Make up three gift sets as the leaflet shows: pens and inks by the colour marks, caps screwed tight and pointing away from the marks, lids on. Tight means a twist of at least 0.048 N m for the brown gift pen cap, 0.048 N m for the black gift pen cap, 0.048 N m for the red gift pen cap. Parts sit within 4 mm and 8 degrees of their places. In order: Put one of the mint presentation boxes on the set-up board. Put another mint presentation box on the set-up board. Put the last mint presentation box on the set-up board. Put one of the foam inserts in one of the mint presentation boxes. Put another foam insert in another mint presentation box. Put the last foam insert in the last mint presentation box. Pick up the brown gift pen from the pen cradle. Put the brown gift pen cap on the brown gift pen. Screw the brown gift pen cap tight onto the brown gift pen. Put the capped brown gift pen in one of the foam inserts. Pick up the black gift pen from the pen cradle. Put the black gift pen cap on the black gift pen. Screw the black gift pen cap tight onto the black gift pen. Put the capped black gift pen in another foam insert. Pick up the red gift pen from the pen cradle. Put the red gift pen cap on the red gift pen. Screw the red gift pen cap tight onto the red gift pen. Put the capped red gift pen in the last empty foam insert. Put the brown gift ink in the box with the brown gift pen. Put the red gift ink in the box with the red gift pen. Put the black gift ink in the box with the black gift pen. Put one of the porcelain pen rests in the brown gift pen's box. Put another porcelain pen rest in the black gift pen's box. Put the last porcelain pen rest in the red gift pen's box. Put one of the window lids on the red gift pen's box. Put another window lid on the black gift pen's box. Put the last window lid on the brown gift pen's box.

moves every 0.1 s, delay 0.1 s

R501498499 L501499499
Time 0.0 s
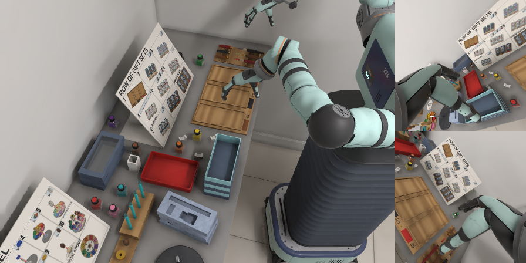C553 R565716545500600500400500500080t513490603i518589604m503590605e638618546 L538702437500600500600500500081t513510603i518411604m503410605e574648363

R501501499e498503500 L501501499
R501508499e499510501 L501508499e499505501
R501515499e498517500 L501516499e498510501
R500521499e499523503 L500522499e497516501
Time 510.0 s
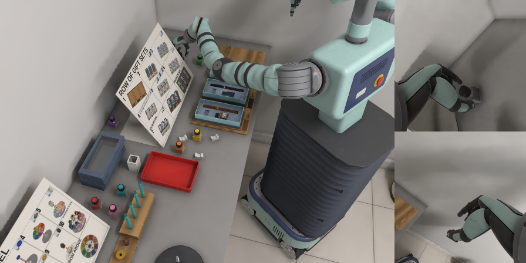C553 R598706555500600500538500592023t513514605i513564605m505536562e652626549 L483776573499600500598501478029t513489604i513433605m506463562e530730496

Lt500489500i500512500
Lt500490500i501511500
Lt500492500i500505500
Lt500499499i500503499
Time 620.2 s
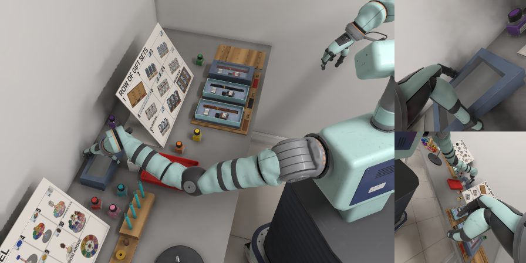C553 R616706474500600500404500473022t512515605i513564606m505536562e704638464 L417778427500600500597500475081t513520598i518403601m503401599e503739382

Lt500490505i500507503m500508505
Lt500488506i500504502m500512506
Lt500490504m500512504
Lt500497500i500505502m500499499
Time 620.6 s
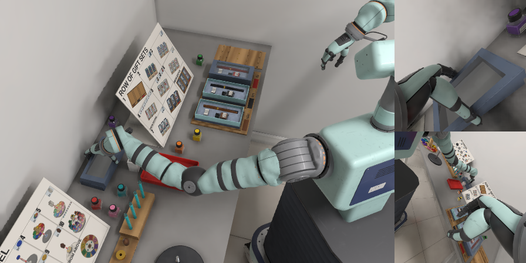C553 R616706474500600500404500473022t512515605i513564606m505536562e704638464 L417777427500600500597500475081t513514602i518406602m504409604e503739382

L501499500t500494502i500510504m500499499
Lt500489502i500512504m500501499
Lt500488503i500512504m500503500
hold
hold
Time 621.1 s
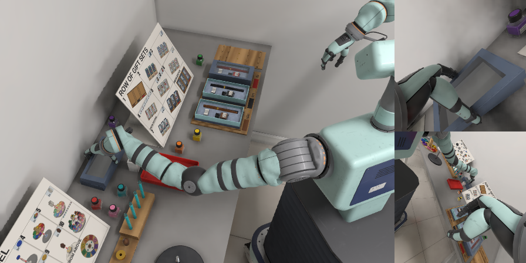C553 R616706474500600500404500473022t512515605i513564606m505536562e704638464 L417777427499600500597501475081t512512602i518408603m504409603e503739383

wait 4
L502497499500501499500
L502494499
L501492499
L501492499
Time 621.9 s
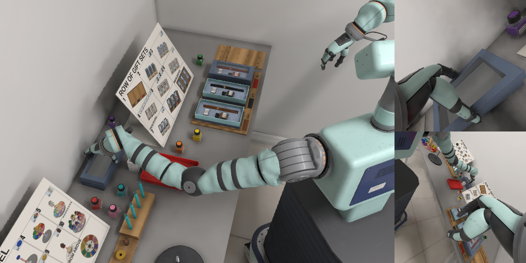C553 R616706474500600500404500473022t512515605i513564606m505536562e704638464 L417776427500600500597500474081t512512602i518408603m504409603e503739382

L502494499
hold
L501497500
hold
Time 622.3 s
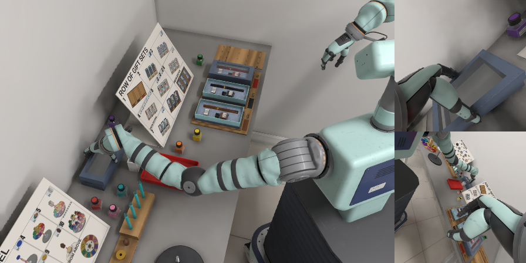C553 R616706474500600500404500473022t512515605i513564606m505536562e704638464 L417775427500600500597500474081t512512602i518408603m504409603e502738382

L502496499t501490502i499512504m500502501
L504491499500501500500
L507483498500503500500
L513470496500506500500
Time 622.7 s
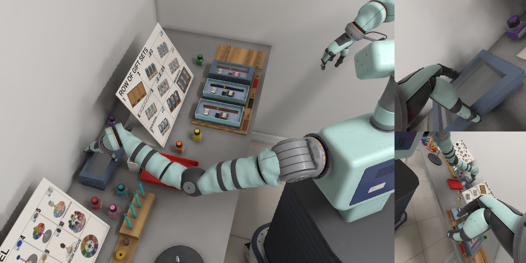C553 R616706474500600500404500473022t512515605i513564606m505536562e704638464 L418773427500600500596500473081t513511603i518407603m504409604e502738382

L519459495500509500500
L525454493500510500500
L530452492500511499500
L536455491500512499500t499492502i499512504m500503501
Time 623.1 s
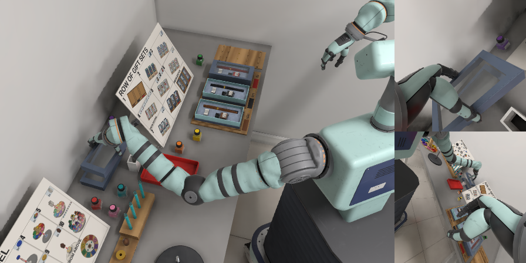C553 R616706474500600500404500473022t512515605i513564606m505536562e704638464 L428753424499600500591501458081t514510603i518407603m504409604e503740374

L540459489500511499500
L543462489500511499500
L546466489499512499500
L549470489499512499500
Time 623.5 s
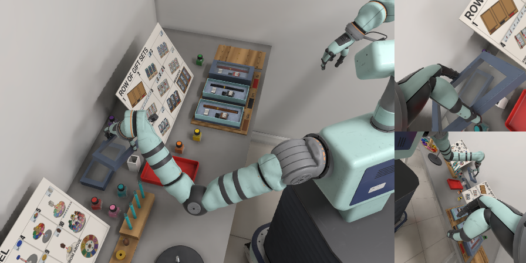C553 R616706474500600500404500473022t512515605i513564606m505536562e704638464 L444739420499600501583501445081t513513602i517409604m503410605e504741368

L551473490500512498500
L553477492500513498500
L555481494499513498500
L555485499499512498500e500484474
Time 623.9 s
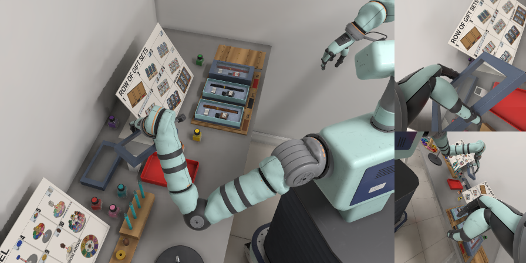C553 R616706474500600500404500473022t512515605i513564606m505536562e704638464 L466729416499600500572501430081t512513602i517410604m503410605e505738356

L555488504500512498500e499485482
L554491512500512498500e496485490
L552494520500512498500e492484500
L548496528500512498500e488484511
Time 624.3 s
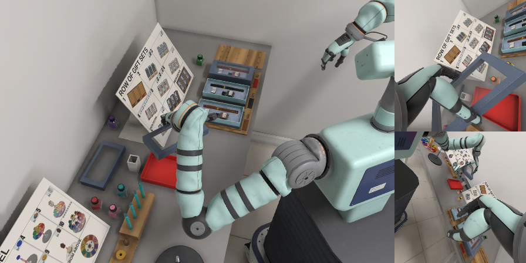C553 R616706474500600500404500473022t512515605i513564606m505536562e704638464 L490725420499600500559500419081t512513602i517410604m503410605e505732347

L543498534500512499500e486484521
L537500541501512499500e485486531
L532502546501512498500e485490539
L528504549501512499500e488495546
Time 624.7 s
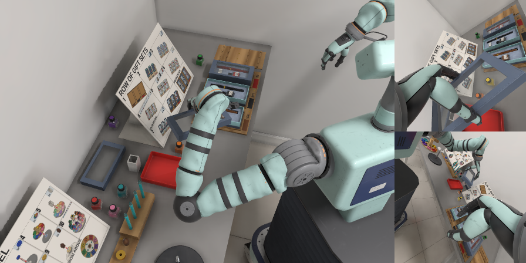C553 R616706474500600500404500473022t512515605i513564606m505536562e704638464 L507725436499600499543499410081t512513602i517410604m503410605e499724356

L525505551501512499500e493502550
L523507551501512499500e500511553
L521509552502512499500e507519555
L519511552502512499500e513524554
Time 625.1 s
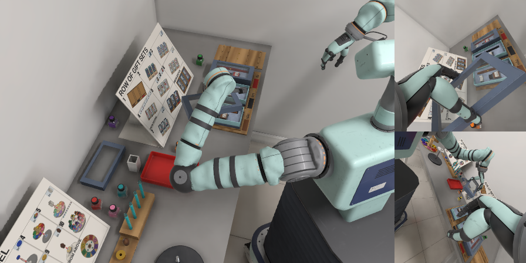C553 R616706474500600500404500473022t512515605i513564606m505536562e704638464 L517729458500600498527498404081t512513602i517410604m503410605e496723377

L518514552502512500500e519525551
L517516552502512500500e524525548
L517518551502512500500e527523544
L516522549501512500500e528520540
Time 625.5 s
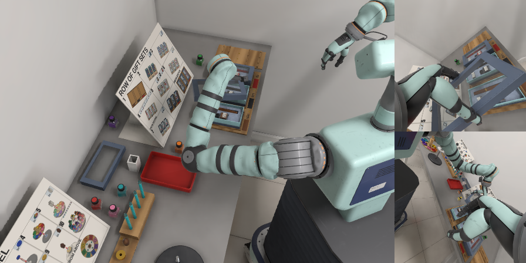C553 R616706474500600500404500473022t512515605i513564606m505536562e704638464 L525736481501600499509499400081t512513602i517410604m503410605e503733399

L515524547501512501500
L514526544502511501500
L512528540502510500500
L510529533502509500500
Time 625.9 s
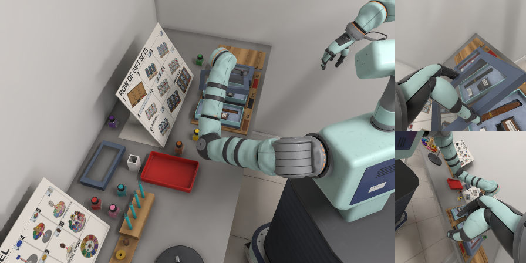C553 R616706474500600500404500473022t512515605i513564606m505536562e704638464 L531750503501600499490499401081t512513602i517410604m503410605e517740417

L509530527502509501500
L507529523501509501500
L506527519501508500500
L505520513501505500500
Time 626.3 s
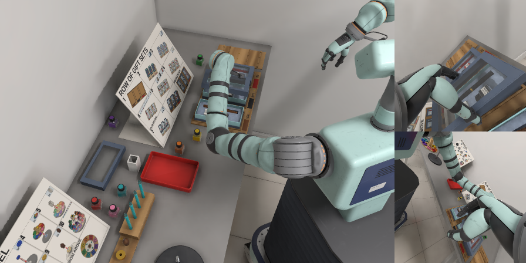C553 R616706474500600500404500473022t512515605i513564606m505536562e704638464 L534761513500600499478499402081t512513602i517410604m503410605e523742422

L503512508501503501500
L501505504
hold
hold
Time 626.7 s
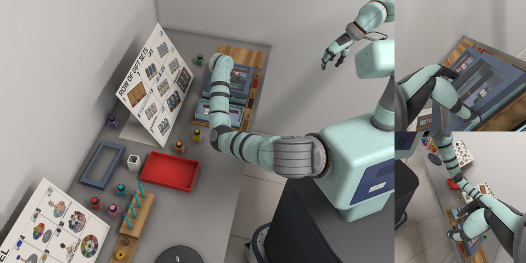C553 R616706474500600500404500473022t512515605i513564606m505536562e704638464 L535767517500600500474500403081t512513602i517410604m503410605e526742424

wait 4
L500498498
hold
hold
Lt501489503i500509503m500501500
L500499500500500498500
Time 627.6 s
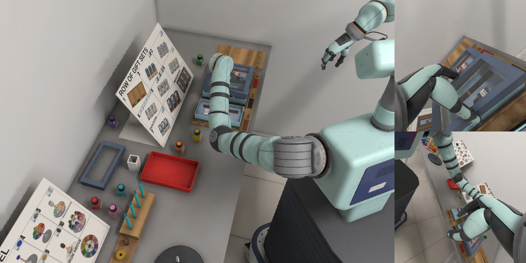C553 R616706474500600500404500473022t512515605i513564606m505536562e704638464 L535767516500600500474500403081t512513602i517410604m503410605e526742424

L499500501499500496500
L499501501499500495500
L499502502499500494500
L499502502498500495500
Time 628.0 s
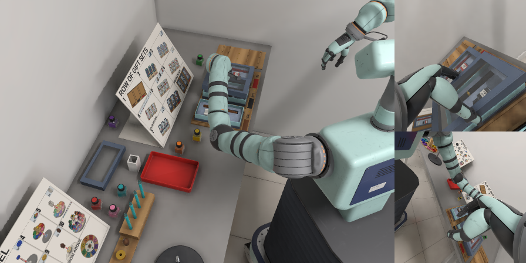C553 R616706474500600500404500473022t512515605i513564606m505536562e704638464 L535768517507600498474500403081t513513602i518410604m503410605e526741425

L499502500499500497500
L500501499500500498500
L500501499
L500501499
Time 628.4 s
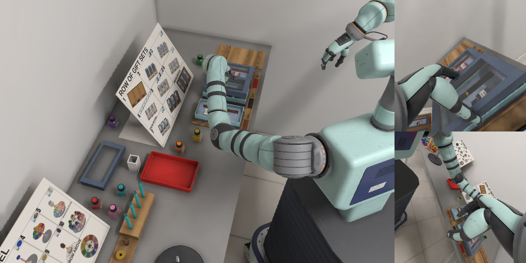C553 R616706474500600500404500473022t512515605i513564606m505536562e704638464 L534769518511599497474500403081t513513602i518410604m503410605e526741426

L500501499
L501501499
L501500498
L501498497
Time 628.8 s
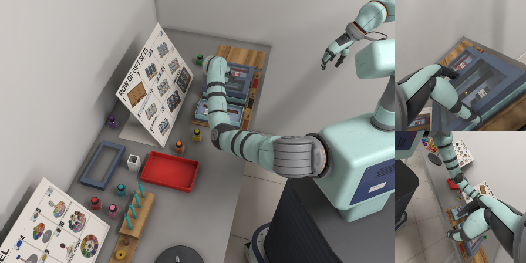C553 R616706474500600500404500473022t512515605i513564606m505536562e704638464 L534770518511599497474500404081t513513602i518410604m503410605e527742426

L502498496
hold
L501501498
L500502498501500500500
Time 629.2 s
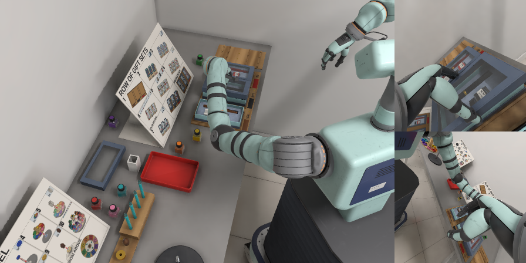C553 R616706474500600500404500473022t512515605i513564606m505536562e704638464 L535770517511599497474500403081t513513602i518410604m503410605e527742425

L500502498
L501502498502500501500
L501502498503500501500
L500501498503500500500
